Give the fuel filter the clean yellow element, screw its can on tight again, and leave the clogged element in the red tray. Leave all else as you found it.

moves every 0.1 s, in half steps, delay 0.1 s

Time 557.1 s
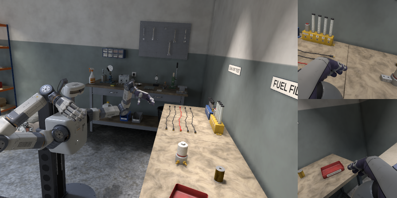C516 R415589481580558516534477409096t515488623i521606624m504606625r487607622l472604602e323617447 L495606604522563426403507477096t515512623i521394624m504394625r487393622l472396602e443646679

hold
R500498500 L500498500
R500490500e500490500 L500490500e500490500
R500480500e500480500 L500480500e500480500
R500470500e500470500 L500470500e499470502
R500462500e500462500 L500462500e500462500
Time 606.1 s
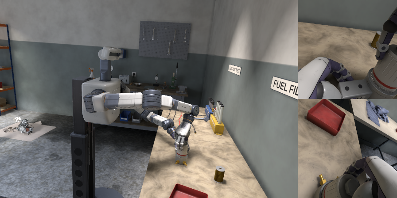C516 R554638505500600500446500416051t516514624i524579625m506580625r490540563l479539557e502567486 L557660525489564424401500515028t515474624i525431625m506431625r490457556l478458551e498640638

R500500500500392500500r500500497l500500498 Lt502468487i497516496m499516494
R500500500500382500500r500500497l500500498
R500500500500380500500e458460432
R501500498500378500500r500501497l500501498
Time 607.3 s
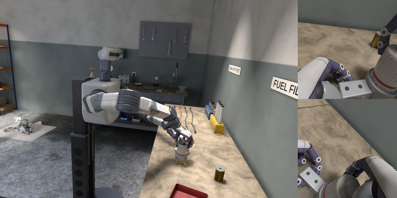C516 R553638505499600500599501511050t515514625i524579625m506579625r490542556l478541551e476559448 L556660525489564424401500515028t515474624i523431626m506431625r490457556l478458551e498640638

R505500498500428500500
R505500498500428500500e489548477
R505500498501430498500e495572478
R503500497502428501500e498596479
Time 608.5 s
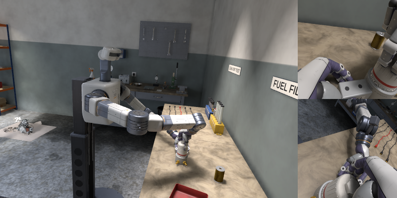C516 R554638505501600500459500591050t515514624i525579625m506580625r490543556l478541551e491585460 L557660524489564424401500515028t515474624i523431626m506431625r490457556l478458551e498640637

R501496503497376501500e566488619
R501496503497376501500
R501494503497386501500e542468601 Le502506501
R501492503498400504500e528456583
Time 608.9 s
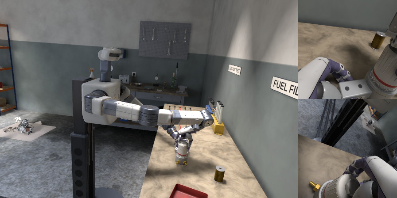C516 R554638505501600501407501536050t515514624i525579625m506580625r490543556l478541551e501583480 L557660525489564424401500514028t515474624i523431626m506431625r490457556l478458551e499641638

R500492500497430501500e516452551
R500494500497464501500
hold
R501500498
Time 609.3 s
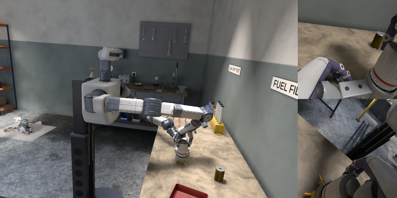C516 R554637505501600500400501505050t512514624i525578625m506580625r490543556l478541551e503577487 L557660525489564424401500515028t515474624i523431626m506431625r490457556l478458551e498640638

Rt505535491i497483497
R500496500500506500500
R500484500500532500500
R500468500500560500500
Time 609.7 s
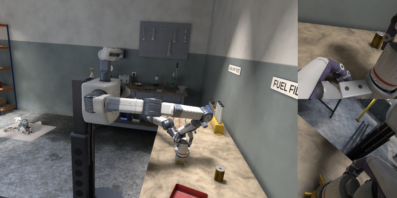C516 R554636505501600500401501512050t514514624i524579625m506580625r490543556l478541551e503577486 L557660525489564424401500515028t514474624i524431626m506431625r490457556l478458551e498640638

R501460498500578500500
R500458500502580501500e477476441
R500460500502580501500
R502458501500580500500
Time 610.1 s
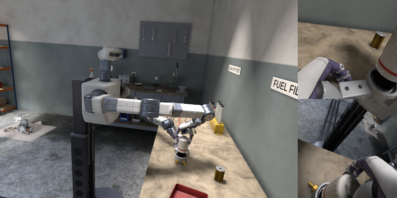C516 R554628505500600500419500559050t514514624i524579625m506580625r490543556l478541551e499573476 L557660525489564424401500515028t514474624i524431626m506431625r490457556l478458551e498640638

R502458501500582500500
R500458500500580500500e453472425
R501458498502580501500e448468427
R505460498502580501500e448466436
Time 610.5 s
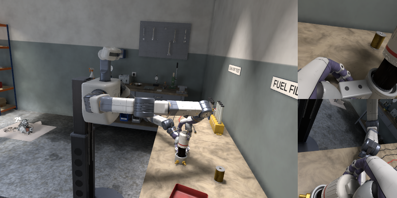C516 R554621505500600499454501589050t514514624i524579625m506580625r490543556l478541551e493570465 L557660525489564424401500515028t514474624i524431626m506431625r490457556l478458551e498640638

R516464499502582501500t505535491i498482497e452470447
R533472500500580500500e465474466
R566484500500574500500e494482499
R597500499500568500500e522496530
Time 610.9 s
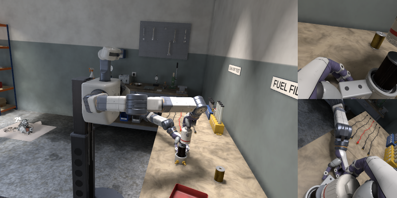C516 R560615505500600500511500599050t515514624i525579625m506579625r490543556l478541551e485563455 L556660525489564424401500515028t514474624i524431626m506431625r490457556l478458551e498640638

R614520497500566500500e540508547
R609542497498566499500e536516545
R580570497498568499500e521516525
R547594499499564497500e505516503
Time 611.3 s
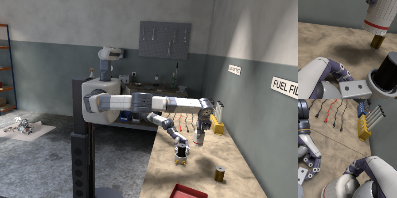C516 R579621505499600500552501586050t515514624i525579625m506579625r490543556l478541551e491565463 L557660525488564424401500515028t514474624i524431626m506431625r490457556l478458551e498640638

R519606498501558498500e496512489
R505602498501546498500e497520488
R501592498498526499500e502534492
R500578500498510499500e507538499
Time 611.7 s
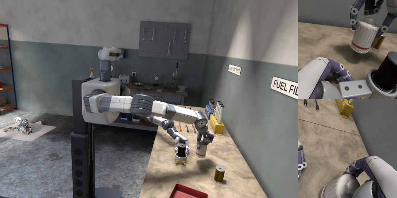C516 R581640504500600500576500565050t515514624i525579625m506579625r490543556l478541551e491570461 L557660525489564424401500515028t514474624i524431626m506431625r490457556l478458551e498640638

R502558501e506534501
R502540501e505524503
R499524502
R500514500t502526495i498487498m500488497
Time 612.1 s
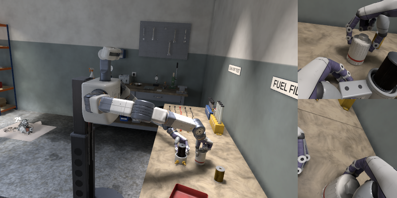C516 R582649505500600500576500565050t515514624i525579625m506579625r490543556l478541551e492575462 L557660525489564424401500515028t514474624i524431626m506431625r490457556l478458551e498640638

R500506500t500508500i499496500m500496500
Rt500499500i500501500m500501500
Rt500497500i500503500m500503500
Rt500495500i500506500m500505500
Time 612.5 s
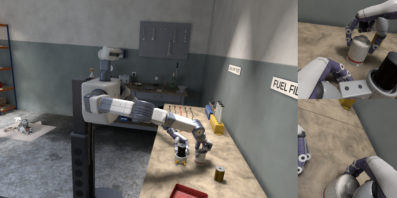C516 R581649505500600500576500565054t515511624i524580625m506581625r490543556l478541551e492575462 L557660525489564424401500515028t514474624i524431626m506431625r490457556l478458551e498640638

Rt500484499i500518500m500518500r500500503l501498503
Rt500487500i500513500m500514500r500499504l500498505
Rt500493500i499507500m500507500r500498507l500499504
Rt500497500i499502500m500502500l500500502 Lt502472490i499515495m499515494
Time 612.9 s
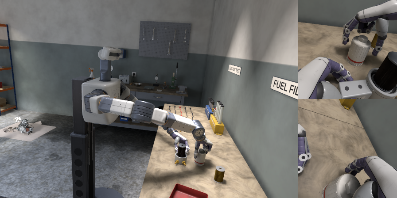C516 R581649505500600500576500565083t515497624i524595625m506596625r490542561l478539555e492575462 L557660525489564424401500515028t514474624i524431626m506431625r490457556l478458551e498640638

R502488501t500490499i499508500m500510500r500500503l500500502 Lt501487497i499507499m500507498
R502472501r500500502 Lt500501500i500499500m500499500
R502450501i500507499r500500502 Lt500502500i499497500m500497500
R500434500i500503499l501500502 Lt500504500i500495500m500495500
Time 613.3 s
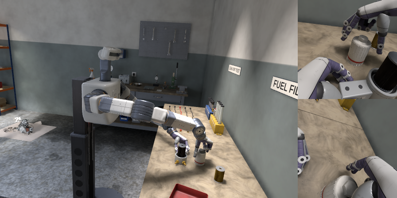C516 R582646505500600500576500565096t515489623i523603625m506605626r490541564l478539557e492574462 L557660525489564424401500515031t515476624i524430626m506430625r490457556l478458551e498640638

R496418498503504499500r500499501e484450491 Lt500507500i500493500m500493500r500501502l500501502
R488414497507512499500r500499501e474440484 Lt500506500i500496500r500502506l500501503
R472424494516526499500l500500501 Lt500503500i500499500m500495500r500501505l501503504
R456442491526544496500e439450446 Lm500501500r500501503l501501505
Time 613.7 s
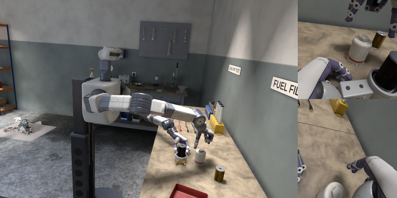C516 R580630504501600504581497559096t515488623i524606624m506606625r490540566l479539559e487562458 L557661525489564424401500515044t515482624i524424626m506422625r490459560l478460554e498640638

R448464489530552496500e433462440 Lt500499500r500500502
R450476490528550495500e437464451 Lm500503500r500500502l500500503
R465486495521536497500e456472471 Lr500500502
R483492499 Lr500500502l500500502
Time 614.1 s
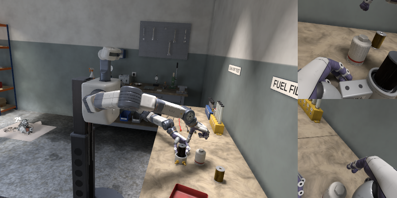C516 R571624503508598520594486530096t515488623i524606624m506606625r490540566l479539559e475555449 L557660525489565424401500515042t515482624i524425626m506425625r490459563l478461558e498640638

Lr500500502
Lr500500502
hold
Lr500501501
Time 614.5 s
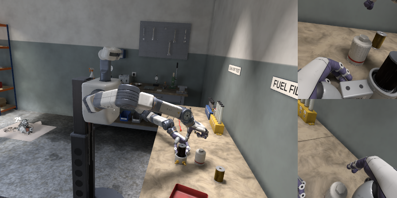C516 R570624503508597522595486528096t515488623i524606624m506606625r490540566l479539559e474555448 L557660525489564424401500515042t515482624i524425626m506425625r490459565l478461560e498640638

hold
Rm500498500
Ri497500500m499477498
Ri494500500m499449480
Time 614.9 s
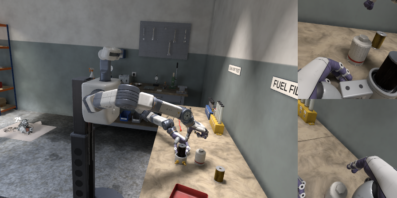C516 R570624503508597522595486528096t515488623i523606624m506604625r490540566l479539559e474555448 L557660525489564424401500515042t515482624i524425626m506425625r490460566l478461560e498640638

Ri493500499m499447461
Ri495500499m500465458
Rm500487473
Rm501496489
